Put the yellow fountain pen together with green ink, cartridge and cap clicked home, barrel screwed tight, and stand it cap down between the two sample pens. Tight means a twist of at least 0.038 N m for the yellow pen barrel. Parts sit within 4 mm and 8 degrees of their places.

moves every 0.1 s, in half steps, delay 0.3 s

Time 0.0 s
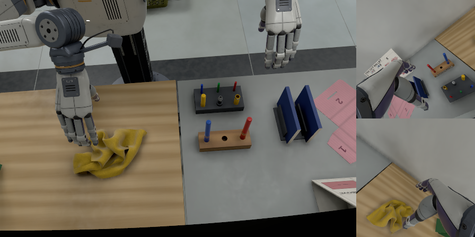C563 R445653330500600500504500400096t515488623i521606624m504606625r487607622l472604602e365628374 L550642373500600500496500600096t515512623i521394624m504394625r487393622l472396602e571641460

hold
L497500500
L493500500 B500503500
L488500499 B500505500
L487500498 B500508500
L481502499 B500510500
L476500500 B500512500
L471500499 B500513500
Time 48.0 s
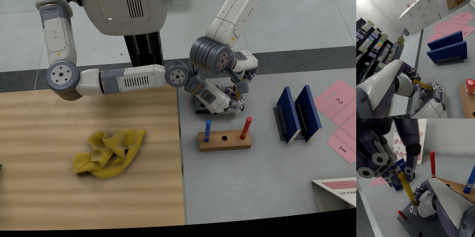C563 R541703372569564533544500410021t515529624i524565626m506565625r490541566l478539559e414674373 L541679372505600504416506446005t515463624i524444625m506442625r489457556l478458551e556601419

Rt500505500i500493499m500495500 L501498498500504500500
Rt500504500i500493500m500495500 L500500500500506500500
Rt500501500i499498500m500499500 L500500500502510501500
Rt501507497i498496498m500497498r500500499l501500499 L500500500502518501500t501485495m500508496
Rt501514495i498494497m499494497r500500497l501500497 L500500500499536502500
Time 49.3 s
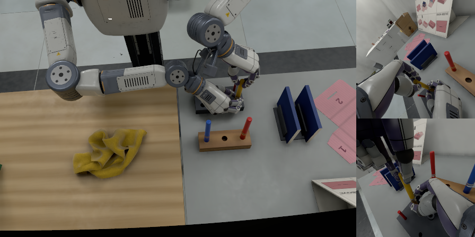C563 R540703372569564533544500410009t515534624i524557626m506559625r490540560l479539555e414674373 L541679371506600500406505533005t515464624i524444625m506443625r489457556l478458551e573607438

L500502503498608499500
Rr499501499l500501499 L502500501498604499500
L502502501500602500500e514702512
L503502500500604500500
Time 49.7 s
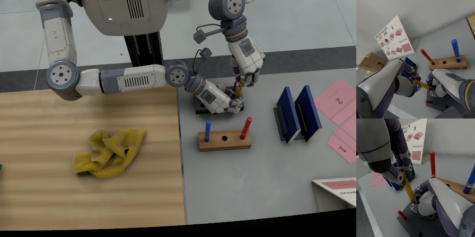C563 R541703372569564533544500410009t515534624i525557626m506559625r490541557l479540552e414674373 L541679372502600496457505590005t515464624i524444625m506443625r489457556l478458551e590640457

Rr500501499l500501499 L504502501500610500500
L503500502497614500500
L502500501497606500500
L503500500500594500500
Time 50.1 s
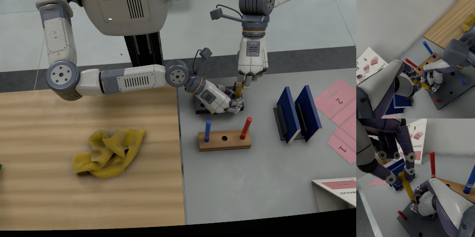C563 R541703372569565533544500410009t515534624i525557626m506559625r490542557l478541551e414674373 L541679372499600495525505597005t515464624i524444625m506442625r489457556l478458551e591670458

Re500498500 L504500501500586500500e500334503
L507500500500588500500e485324480
L502502497499596502500
L500500493499606502500
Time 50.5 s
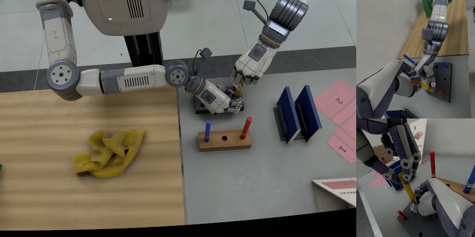C563 R541703372569564533544500410009t515534624i524557625m506559625r490543556l478542551e414674373 L541679372496600497581505558005t515464624i524444625m506442625r489457556l478458551e592652458

L497500493499614502500
L498500496499612502500
L497500498502600501500
L498500499502570501500
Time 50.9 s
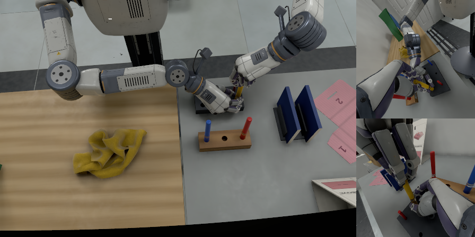C563 R541703372569564533544500410009t515534624i525557626m506559625r490543556l478542551e414673373 L542679372494600500600506496005t515464624i524444625m506442625r489457556l478458551e585629443

L500500500500536500500
L502500501
hold
hold
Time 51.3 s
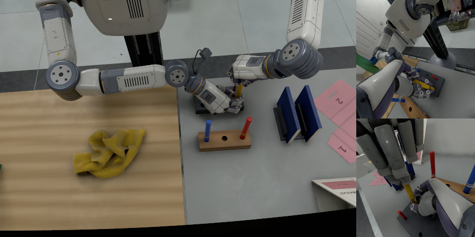C563 R540703371569564533544500410009t515534624i525557626m506559625r490543556l478542551e414673373 L542679372494600503581507442005t515464624i524444625m506442625r489457556l478458551e579623430

Rt501512496i498494498m500495498 L500500500500496500500
Rt500503499i499498499m500499499 L500500500500490500500
Rt500499500i500501500m500501500 L502500501500472500500
Rt500497500i500503500m500503500 L503500502500450500500
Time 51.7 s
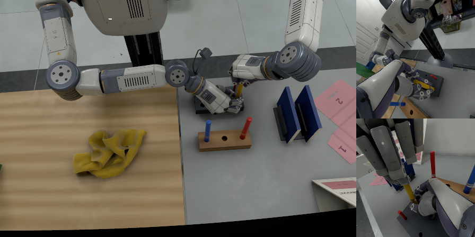C563 R541703372569564533544500410009t515534624i524557626m506559625r490543556l478542551e414673373 L542679372494600503580506440005t515464624i524444625m506442625r489457556l478458551e579623430

Rt500495500i500506500m500505500 L502500504500418500500
Rt500495500i500507500m500505500r500498503l500500503 L501500506497394500500e546556605
Rt500498500i500505500m500502500r500498506l500499504 L500498507497392500500
Ri500502500l501497506 L498498506497400500500t500485495m500508497
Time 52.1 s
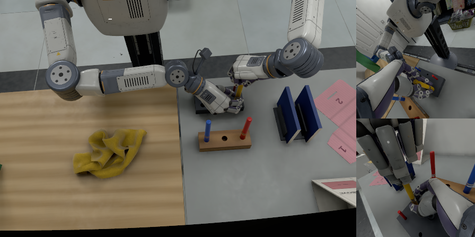C563 R541703372569564533544500410014t515531624i524560626m506562625r490543556l478542551e414674373 L542679372494600502592506460005t515464624i524444625m506442625r489457556l478458551e583627438

Rl501499503 L498500503499408502500
Rr500500502 L493500500499412502500
Rr500500502l500500502 L492500497499414502500e504670508
Rr500500502 L495500497500408500500e492626497
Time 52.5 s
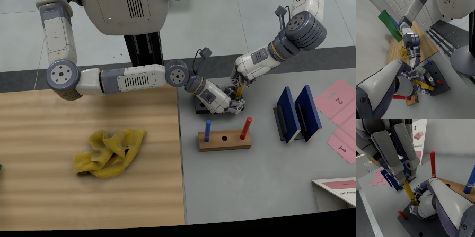C563 R541703372569564533544500410022t515528624i524565626m506565625r490540562l478540556e414674373 L542679373495600497596505529005t515464624i524444625m506442625r489457556l478458551e591645457

Ri499499500r500500502 L500500500501396498500
Rr500500502 L497498500501390498500
Rr500500502l501499501 L497498500500392500500
L497498498498396499500
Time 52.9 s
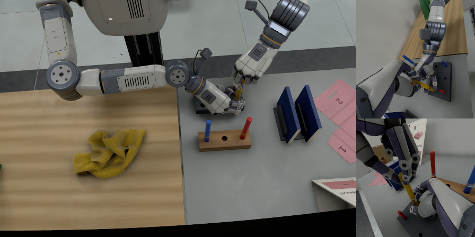C563 R541703372569564533544500410022t515528624i524565626m506565625r490540564l478540558e414673373 L541679372497600494562506578005t514463624i524445625m506442625r489457556l478458551e591671458

L497500498498396499500t503485494m499509495
L497500498501398498500e483290476
L497500498500396500500
L496498495500392500500
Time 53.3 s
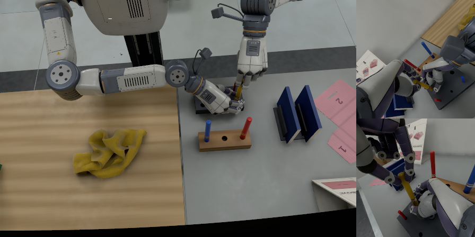C563 R541703372569564533544500410021t515528624i523564626m506565625r490540566l479539559e414673373 L541679372502600494495506600005t514463624i524445625m506442625r489457556l478458551e592654458

L499498494500384500500e406332394
L499500494500376500500
L499500494498374499500
L502498494498372499500
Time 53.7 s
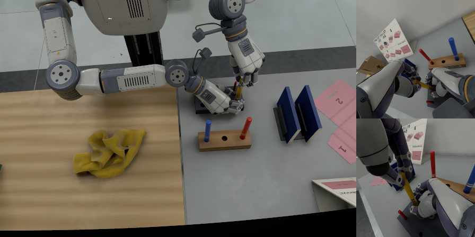C563 R541703372569564533544500410021t515528624i523564626m506565625r490540566l479539559e414673373 L541679372506600497438506579005t515463624i524445625m505443625r489457556l478458551e584623450

L502498494500374500500e429472413
L502500497500388500500
L503500500500408500500
L503498500500444500500
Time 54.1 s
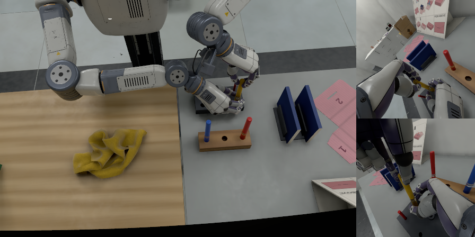C563 R540703372569564533544500410021t515528624i523564626m506565625r490540566l479539559e414673373 L541679371507600502400507496005t515463624i524445625m505443625r489457556l478458551e562602425

L502498501502476501500
hold
hold
hold
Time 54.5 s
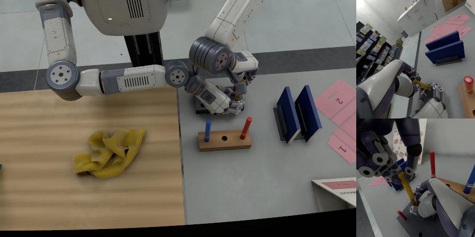C563 R541703372569564533544500410021t515528624i523564626m506565625r490540566l479539559e414673373 L541679371505600505416507446005t515463624i524445625m505443625r489457556l478458551e557602418

Rt500505500i500494500m500495500 L501500498500502500500
L500500500498504499500
Rt500505500i500494500m500495500 L500500500498504499500
Rt500504500i500494500m500495500 L498500499500506500500
Rt501503499i500497499m500498499 L498500499500510500500
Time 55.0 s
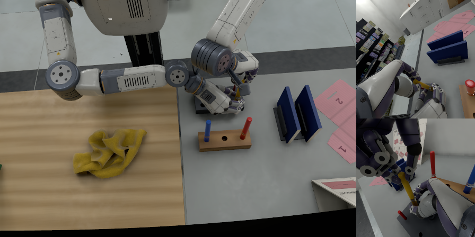C563 R541703372569564533544500410016t515531624i523561626m506562625r490540566l479539559e414673373 L541679371505600506416507445005t515463624i524445625m505443625r489457556l478458551e557602418

Rt501509497i499495498m499496498r500500498l500500498 L498500499500518500500
Rt502516494i498493496m499493496r500500497 L499500502500536500500e515502518
Rt502517494i498492497r500500497l501500497 L499500502500558500500
Ri499491497m500492497r500500497 L499500504500588500500t501485495m500507497
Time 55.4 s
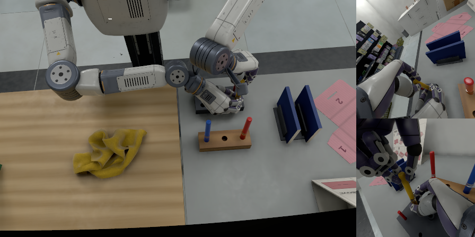C563 R541703371569564533544500410011t515533625i524558626m506560625r490540566l479539559e414673373 L541679371505600505414507450005t515463624i524445625m505443625r489457556l478458551e557602419

Rt501516495r500500497l501501498 L499500504500610500500
Rr500500497l500500498 L498500506500620500500e580540588
Rr500500497l500500498 L498500506500622500500
L499500504499620502500
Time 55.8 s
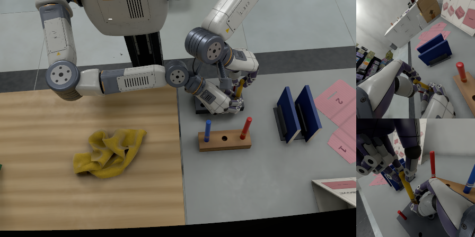C563 R541703372569564533544500410009t515534624i524557625m506559625r490540562l479539556e414673373 L541679371507600503400507493005t515463624i524445625m505443625r489457556l478458551e564603428

Rr500501497l500501498 L502500504500618500500
L502500504498612499500
L502502504498608499500
Rr500501499l500501499 L500502503500604500500
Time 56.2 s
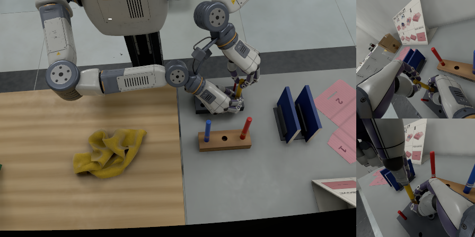C563 R541703372569564533544500410009t515534624i524557625m506559625r490540559l479539554e414673373 L541679372506600497427506568005t515463624i524445625m505442625r489457556l478458551e583620448

L502502501500604500500e512704518
L503502500500604500500
Rr499501499l500501499 L504502501500610500500
L504500501498612499500
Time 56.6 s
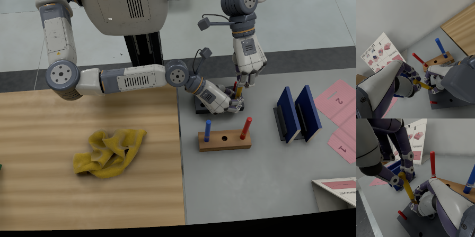C563 R541703372569565533544500410009t515534624i524557625m506559625r490541557l478541552e413673373 L541679372503600494490506599005t515463624i524445625m505442625r489457556l478458551e592660458

L504500501498608499500
L504500501500600500500
L506500502501594498500e504346501
L506500499500588500500e491330481
